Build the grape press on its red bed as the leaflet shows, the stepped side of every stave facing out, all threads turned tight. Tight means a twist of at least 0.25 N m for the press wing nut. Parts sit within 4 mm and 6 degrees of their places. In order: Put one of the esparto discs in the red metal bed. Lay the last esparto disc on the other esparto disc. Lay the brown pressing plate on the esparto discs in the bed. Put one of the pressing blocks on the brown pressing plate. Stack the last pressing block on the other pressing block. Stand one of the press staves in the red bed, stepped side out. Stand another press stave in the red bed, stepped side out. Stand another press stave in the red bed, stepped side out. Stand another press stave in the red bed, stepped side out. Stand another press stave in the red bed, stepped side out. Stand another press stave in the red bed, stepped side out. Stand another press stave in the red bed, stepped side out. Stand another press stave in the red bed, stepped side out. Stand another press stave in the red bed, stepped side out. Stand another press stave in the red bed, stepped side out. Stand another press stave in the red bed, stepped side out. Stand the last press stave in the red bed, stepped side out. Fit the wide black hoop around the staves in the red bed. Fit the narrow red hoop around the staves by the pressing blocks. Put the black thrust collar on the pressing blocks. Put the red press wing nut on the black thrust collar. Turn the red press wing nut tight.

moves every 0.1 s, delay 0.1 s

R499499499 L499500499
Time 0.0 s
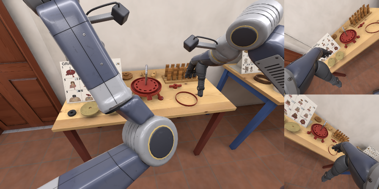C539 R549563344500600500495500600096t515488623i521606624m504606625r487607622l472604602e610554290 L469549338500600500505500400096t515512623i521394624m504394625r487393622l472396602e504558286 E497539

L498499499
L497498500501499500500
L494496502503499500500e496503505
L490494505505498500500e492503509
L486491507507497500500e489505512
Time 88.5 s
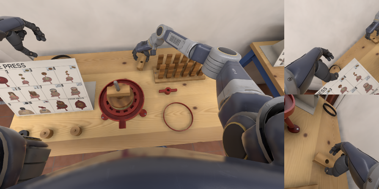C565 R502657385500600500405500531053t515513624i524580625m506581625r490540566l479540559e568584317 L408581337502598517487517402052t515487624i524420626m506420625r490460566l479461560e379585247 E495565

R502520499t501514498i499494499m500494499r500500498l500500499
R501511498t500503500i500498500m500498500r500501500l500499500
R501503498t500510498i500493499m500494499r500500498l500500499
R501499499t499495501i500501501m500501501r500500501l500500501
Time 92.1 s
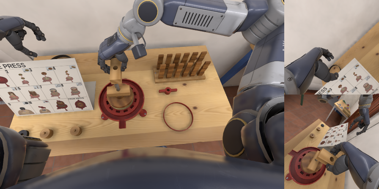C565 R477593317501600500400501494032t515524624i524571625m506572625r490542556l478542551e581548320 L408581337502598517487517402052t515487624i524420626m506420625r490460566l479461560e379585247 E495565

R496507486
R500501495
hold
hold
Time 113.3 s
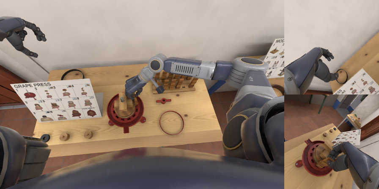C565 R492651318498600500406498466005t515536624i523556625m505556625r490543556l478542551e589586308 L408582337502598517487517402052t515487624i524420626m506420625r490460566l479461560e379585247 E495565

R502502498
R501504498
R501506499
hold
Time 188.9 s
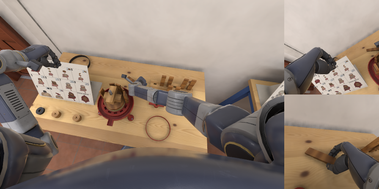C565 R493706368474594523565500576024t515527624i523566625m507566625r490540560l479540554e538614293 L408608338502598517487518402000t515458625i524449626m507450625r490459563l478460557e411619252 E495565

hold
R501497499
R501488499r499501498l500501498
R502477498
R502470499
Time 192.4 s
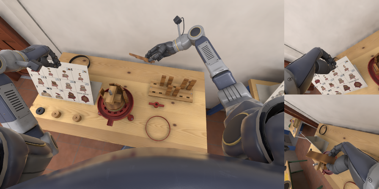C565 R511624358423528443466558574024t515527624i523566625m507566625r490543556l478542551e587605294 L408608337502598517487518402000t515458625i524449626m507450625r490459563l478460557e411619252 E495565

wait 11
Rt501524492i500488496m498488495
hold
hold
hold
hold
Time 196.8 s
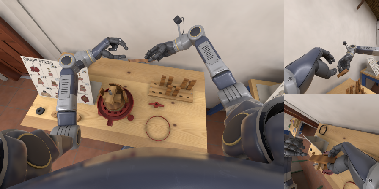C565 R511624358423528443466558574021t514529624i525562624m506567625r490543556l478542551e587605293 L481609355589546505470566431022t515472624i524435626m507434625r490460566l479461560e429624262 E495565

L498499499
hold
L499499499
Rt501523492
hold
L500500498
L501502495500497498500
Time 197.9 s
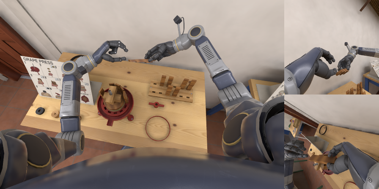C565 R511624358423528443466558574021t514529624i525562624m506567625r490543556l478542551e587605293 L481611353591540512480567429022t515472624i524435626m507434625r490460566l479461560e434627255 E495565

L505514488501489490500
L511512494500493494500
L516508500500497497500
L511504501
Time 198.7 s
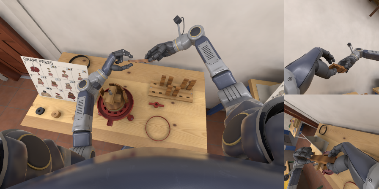C565 R511624358423528443466558574021t515529624i523563625m505566625r490543556l478542551e587605293 L487618350593527527501569428022t515472624i524435626m507434625r490460566l479461560e444629243 E495565

L499499498i500506500m500505500
Lt500495500i500506500m500505500
Lt500495500i500506500m500505500
Lt500500499m500505500
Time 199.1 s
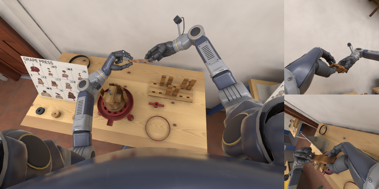C565 R511624358423528443466558574021t515529624i523563625m505566625r490543556l478542551e587605294 L487618350593527527501569428010t515466625i524442626m507440625r490460566l479461560e444629243 E495565

Lt500500499i499501499m500505500
Lm500506500
Rt500523492i499491497m501483493 Lt500493499i499504499m499501499
Lt501485496i499508498m499504497r500500498l500500498
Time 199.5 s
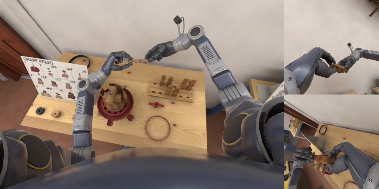C565 R511624358423528443466558574021t515529624i523563625m505566625r490543556l478542551e587605294 L487618350593527527501569428008t515468625i524444625m507446626r490460566l479461560e444629243 E495565

Lt502478492i498511496m499507495r500500497
Lt502478492i497512496m499509495l501500497
Lm499509495r500500497
Lr500500497l501499498
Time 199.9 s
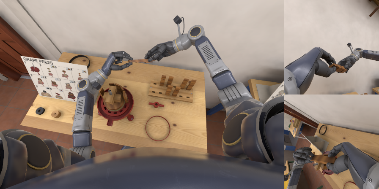C565 R511624358423528443466558574021t515529624i523563625m507567625r490543556l478542551e587605294 L487618350593527527501569428005t515465624i524445626m506445625r490460563l479461557e444629243 E495565

Li498512495r500500497l500500498
hold
Lr500500497l500500498
Rt500518494i499494498m499487495
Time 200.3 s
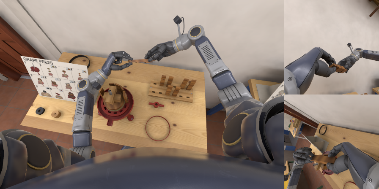C565 R511624358423528443466558574021t515529624i523563625m507567625r490543556l478542551e587605294 L487618350593526527501569428005t515465625i524446626m506445625r491460560l479460555e444629243 E495565

Rt500506499i500498500m500496499 Lr500499498l500499498
Rt500499500i500501500m500501500
Rt500498500i500503500m500502500
Rt500497500i500504500m500503500 Lm500509496r499499499l500499499
Rt500496500i500505500m500503500
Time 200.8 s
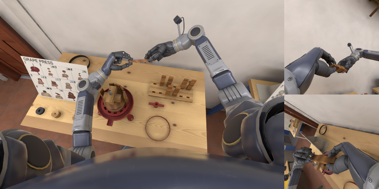C565 R511624358423528443466558574024t515527625i524564625m507569626r490543556l478542551e587605294 L487618350593526527501569428005t515465625i524446626m506445625r491459557l478459552e444629243 E495565

Rt500490500i500511500m500510499r500498504l501498502
Rm500508499l500499503 Lr500498499l500500499
Rm500504500r500498507l501498505
Rm500499500r500500504l500499503
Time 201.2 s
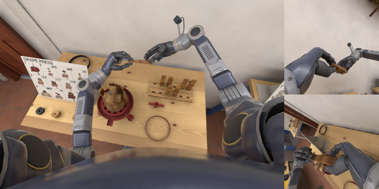C565 R511624358423528443466558574042t515519625i524574625m507578625r490541559l478541553e587605294 L487618350593527527501569428005t514465624i524446626m507445625r490458556l478458551e444629243 E495565

R501499500r500500502 L500497499
R511495507r500500502l500500502 L500487499
R523490515i500501500 L499477498
R532483516504499497500r500500502 L498473496500502502500t504479492i497512495
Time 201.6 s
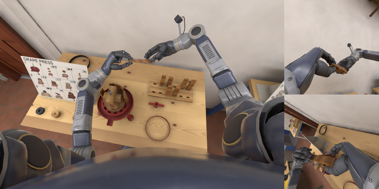C565 R513623359423528443466558574045t515516625i524576625m507577625r490541563l478540556e587604295 L487616350593527527501569428005t514465624i524446626m507445626r490457556l478458551e444629243 E495565

R537475512508499494500r500500502l500500502 L496474493501506504500
R538466502514499489500e525479498 L490483486502514509500
R535461492520497485500e530479491 L485493478502522514500e472494525
R535462487522497483500l501500501e529481487 L482498474501525516500
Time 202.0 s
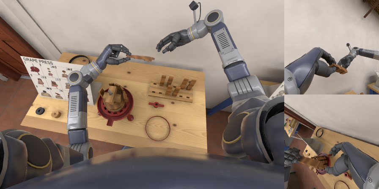C565 R529613364427542447471551581046t515516625i524577625m507577625r490541565l478539559e594596296 L485606347593533517488570429005t515465624i524446626m507445626r490457556l478458551e440629247 E495565

R535466486523497482500e527484484 L482499474502526517500
R536475485523496481500e524488480 L483499475502527517500
R538486485523496481500e521493476 L483499477503527517500
R538496485523496481500e519500469 L484499480505527516500
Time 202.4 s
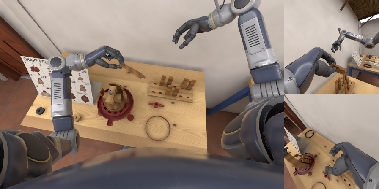C565 R546600360446576465478528593046t515516625i524577625m507577625r490541566l479539560e607589288 L477607335581556485446563444005t515465624i524446626m507445626r490457556l478458551e426624260 E495565

R538503485523497481500 L484499484506527515500t505479493
R538510485523497481500 L483498489508527514500
R537515485522496481500 L483499493510527513500e473466534
R533517486520497482500 L482499498512526511500e468458532
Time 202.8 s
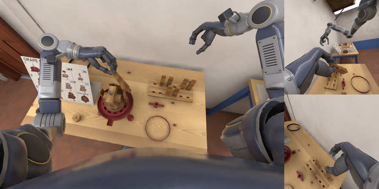C565 R564602354473596494478500597046t515516625i524577625m507577625r490541566l479539560e613593271 L469608328555575463416550478005t515465625i524446626m507445626r490457556l478458551e415614274 E495565

R527515488517498485500 L481500503513526509500e472453531
R514509492509499491500 L480500508514526508500e480451532
R504503497503499497500 L480500512515526506500e486450530
L480502516516526504500e493452528
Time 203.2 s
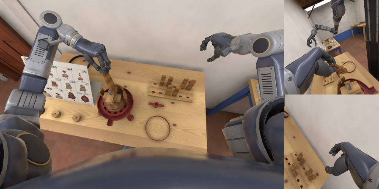C565 R576608351495598517472483595046t515516625i524577625m507577625r490541566l479539560e610602255 L460608330527589463410537523005t515465625i524446626m507445626r490457556l478458551e403595288 E495565

L480504518517525503500e497453524
L480509518518525503500e501458520
L481517517517525503500t505479492i496513494e506467517
L483531514515522503500e507479513
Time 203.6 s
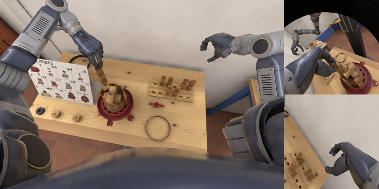C565 R576609351495598517472482594046t515516625i524577625m507577625r490541566l479539560e610602254 L450611338511597479425522563005t515465625i524446626m507445626r490457556l478458551e401574298 E495565

R499499498 L486543511512517502500e507492508
L492549506507509501500e509508505
L498551500e510519502
L502550495e510523500
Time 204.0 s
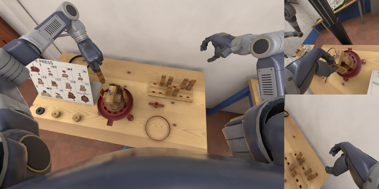C565 R576608351495598517472482594046t515516625i524577625m507577625r490541566l479539560e610602254 L444629344504600494443507582005t515465625i523446626m507445625r490457556l478458551e404571301 E495565

L504545492e509521499
L508533487
L510521484
L506510489
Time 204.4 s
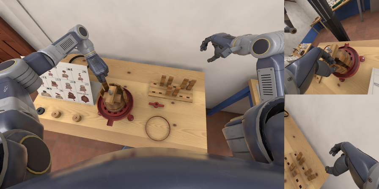C565 R576609351495598517472482594046t515516625i524577625m507577625r490541566l479539560e610602254 L446648341504600494443507582005t516465625i523446626m507445625r490457556l478458551e407580300 E495565

hold
L500499498
hold
hold
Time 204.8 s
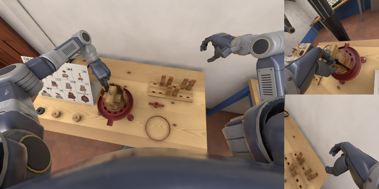C565 R576609351495598517472482594046t515516625i524577625m507577625r490541566l479539560e610602254 L448651339504600495443507582005t516465625i523446626m507445625r490457556l478458551e406582299 E495565

hold
L500499498500501500500
hold
hold
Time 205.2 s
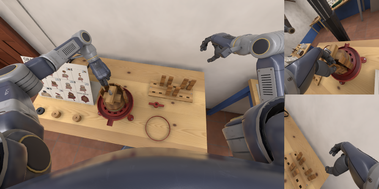C565 R576609351495598517472482594046t515516625i524577625m507577625r490541566l479539560e610602254 L448651339504600494444507583005t516465625i523446626m507445625r490457556l478458551e406582299 E495565

hold
L499500500
hold
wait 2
L497500496502498499500
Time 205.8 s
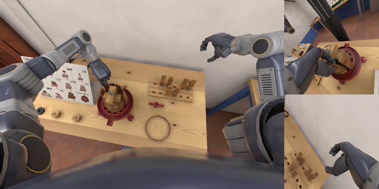C565 R576609351495598517472482594046t515516625i524577625m507577625r490541566l479539560e610602254 L448651339504600494444507583005t516465625i523446626m507445625r490457556l478458551e407582299 E495565

L495501495503497498500
L497504496
L499507497
L500505498
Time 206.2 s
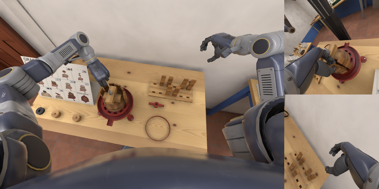C565 R576609351495598517472482594046t515516625i524577625m507577625r490541566l479539560e610602254 L447652338506600497442506581005t516465625i523446626m507445625r490457556l478458551e404583296 E495565

Lt503480493m499508496
hold
hold
hold
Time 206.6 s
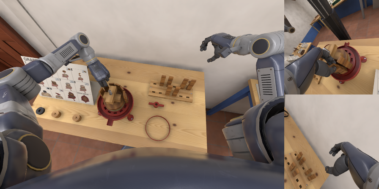C565 R576609351495598517472482594046t515516625i524577625m507577625r490541566l479539560e609602255 L447653338506600497442506581005t515465625i523446626m507445625r490457556l478458551e404583297 E495565

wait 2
L499500499
L499497499
L499497499
hold
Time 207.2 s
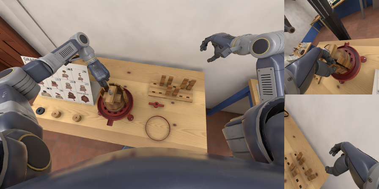C565 R576609351495598517472482594046t515516625i524577625m507577625r490541566l479539560e610602255 L447652338506600497442506581005t515465625i523446626m507445625r490457556l478458551e404583296 E495565

L500498498
hold
hold
hold
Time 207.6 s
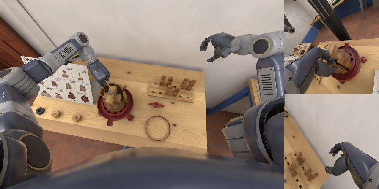C565 R576609351495598517472482594046t515516625i524577625m507577625r490541566l479539560e610602254 L447652338506600497442506581005t515465625i523446626m507445625r490457556l478458551e404583296 E495565

L500500499501501499500
L501500498
L501503497501500500500
L500506497
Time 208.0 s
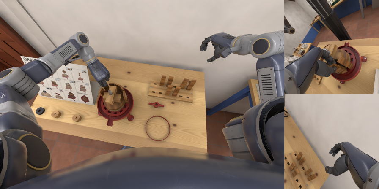C565 R576609351495598517472482594046t515516625i524577625m507577625r490541566l479539560e610602254 L447652338507600498443506582005t515465625i523446626m507445625r490457556l478458551e403583296 E495565

L499505498
hold
hold
hold
hold
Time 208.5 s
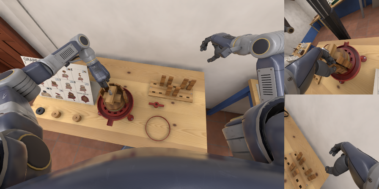C565 R576609351495598517472482594046t515516625i524577625m507577625r490541566l479539560e610602254 L447654338507600498443505582005t515465625i523446626m507445625r490457556l478458551e404584295 E495565

L500502499500501500500
L500504499t503484495i498510496m499506497
L500503498t501495499i499503499m500502499
Lt500501500i500499500m500499500
Lt500502500i500498500m500498500
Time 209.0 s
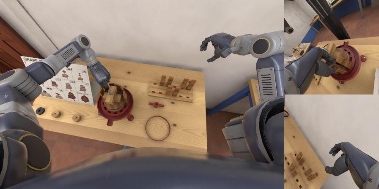C565 R576609351495598517472482594046t515516625i524577625m507577625r490541566l479539560e610602254 L447655338507600498443505582006t515466625i523446626m507445625r490457556l478458551e404585296 E495565

Lt500503500i500497500m500497500
L500499499t500504500i500496500m500496500
Li500494500m500494500r500502504l501501504
Lt500500499r500501504l500501503
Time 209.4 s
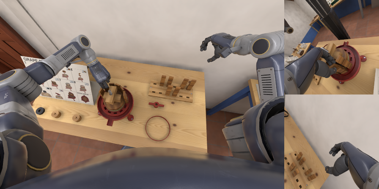C565 R576609351495598517472482594046t515516625i524577625m507577625r490541566l479539560e610602254 L447655338507600498443505582013t515470625i523442626m507442626r490457556l478458551e404585296 E495565

Lr500502506l501502506
Lr500500504l500500503
R499501499500501500500t500501500 L499497499r500500503l500500503
R494511501499503500500t501505499i500499500m500498499l500500499 L498483500r500500502l500500502e496490502
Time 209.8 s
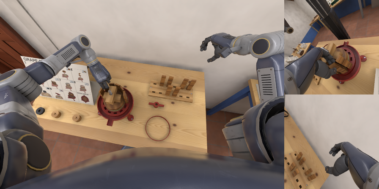C565 R576609351495598517472482594046t515516625i524577625m507577625r490541566l479539560e610602254 L447655338507600498443505582017t515470624i523438626m507437625r490459562l478460556e404585296 E495565

R488522504498505500500t500503500i500498500m500497500l500499500 L496470502500498500500r500500502e491484501
R484532506497508499500t501505499 L491469501500488499500e483489491
R481539507496510499500t501511498i500494499m500495499r500500497l500500498 L486474499499477498500r500500502l501500501e476496478
R480541508497510500500t500500501i500500501m500499500r500499500l500501500 L482478498499472498500r500501501e475499474
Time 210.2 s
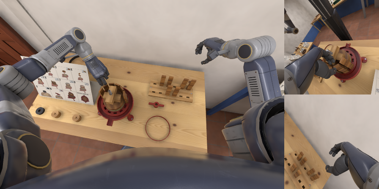C565 R572618353496599514479486597040t515520624i524575625m507574625r490541566l479539560e606606256 L445645338507600499437505578017t515469624i523438626m507437625r490459564l478460558e399580294 E495565

R479542508497510500500t500505499i500497500m500497499r500500499l500501499 L481482498499470499500r500501501e476502470
R480542508496510499500t499498501i500498501m500498501r500500502l500500501 L482484497499470499500e478503468
R481542508496510499500t500503500i500498500m500499500r500500501 L483485497499470498500e480502467
R481542508497511499500t501510498i499495499m499495499r500500499l501500499 L484484498499470498500
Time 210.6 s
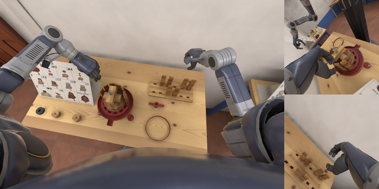C565 R564637357498600508495492600031t515526624i524572625m507571625r490540565l478540559e597614259 L438636338509600501410508543017t515469624i523438626m507437625r490460566l479460559e389580281 E495565

R481542508497511499500t500500501i500497500m500498500r500500501l501500500 L484484498499470498500
R481542508497510500500t500503500i500496500m500497500r500500499e481508513 L483484498499470499500
R482541508497510500500t499498501i501499500m500499501r500500501l500500501e484505514 L483484498499470499500
R487536505498507500500t500503500i500499500m500499500e487504511 L483484498500470498500
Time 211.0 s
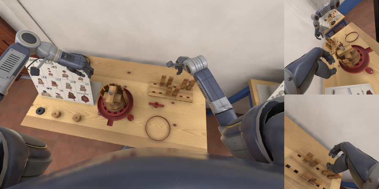C565 R555656361500600503511497599024t516529624i523568625m506568625r490540565l479539559e587619263 L430630338510599504401510497017t515469624i523438626m507437625r490460566l479460559e381582265 E495565

R492528503499504500500t500510498i499495499m500495499r500500498l500500498 L484484498500470498500
R497515500t500502500i500499500m500499500r499500500l500499500 L484483497500470498500e494497467
R500504499500501500500t500496501r500500501l500500501 L484483497501470499500e495494468
Ri501501501 L484484497501470499500e496493470
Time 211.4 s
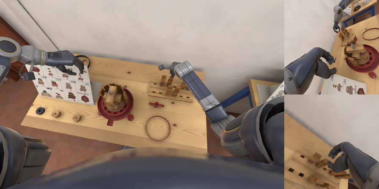C565 R551669363500600500518500598014t515535623i523564625m506564624r490540564l479539558e583621266 L423623338510599508413513453017t515469624i523438626m507437625r490460566l479460559e378581249 E495565

L485484498501470498500e497491472
L485484498501470498500
L484484498501470499500
L485484498501471499500
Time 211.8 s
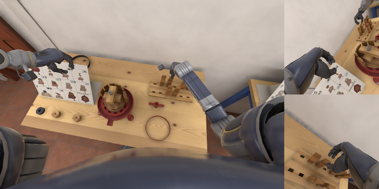C565 R551669363500600500519500598022t515529625i524565626m506566625r490540566l479539560e583621267 L415616338507599514443515419017t515469624i523438626m507437625r490460566l479460559e376577237 E495565

L486485498501473498500
L489488498501478498500e498488492
L492491498501484499500e499491498
L496495499500491500500
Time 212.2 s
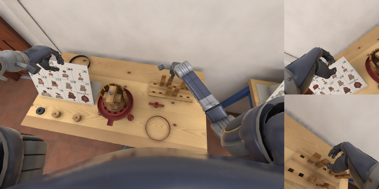C565 R551669363500600500519500598022t515529625i524565626m506566625r490540566l479539560e583621267 L408610338503598517479518404017t515469624i523438626m507437625r490460566l479460559e376572230 E495565

hold
hold
hold
hold
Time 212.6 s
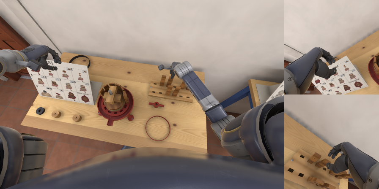C565 R551669363500600500518500598022t515529625i524565626m506566625r490540566l479539560e583621267 L407609338502598517487517402017t515469624i523438626m507437625r490460566l479460559e375571230 E495565

hold
hold
L502499498
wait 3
R501507499
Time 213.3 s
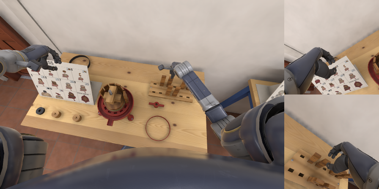C565 R551669363500600500518500598022t515529625i524565626m506566625r490540566l479539560e583621267 L408609338502598517487517402017t515469624i523438626m507437625r490460566l479460559e375571230 E495565

R500515499t500502500i500497500m500497501
R500517499t500506499i499497499m500499500l500500499
R500515499t500502500i500498500m500497500
R500509499
